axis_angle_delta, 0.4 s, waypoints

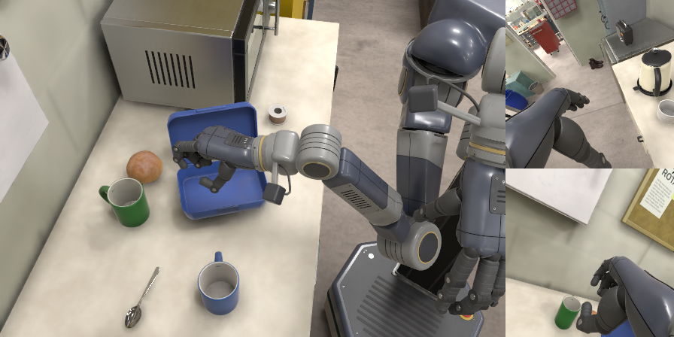R 471 -474 1136, 36 -48 -80, 14 -82 55, 17, tips 17 24 106, 17 69 108, 6 44 75, -10 40 66, -21 39 59. L 458 -77 1281, 13 -16 -98, -79 -62 0, 96, tips 15 12 123, 21 -106 124, 4 -106 125, -13 -107 122, -28 -104 102. Camera 777 -118 1770, -49 -35 -80, -59 81 1

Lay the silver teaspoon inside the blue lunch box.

right position: 4.0 -2.1 -9.0; rotation: -0.85 -0.50 -0.17 0.8; gripper: 1.5; thumb: -0.1 0.0 -0.1; index: 0.0 -0.4 -0.1; middle: 0.0 0.0 -0.1; ring: 0.0 0.0 0.0; little: 0.0 0.0 0.0
left position: 0.0 0.0 0.0; rotation: -0.57 -0.80 0.19 0.1
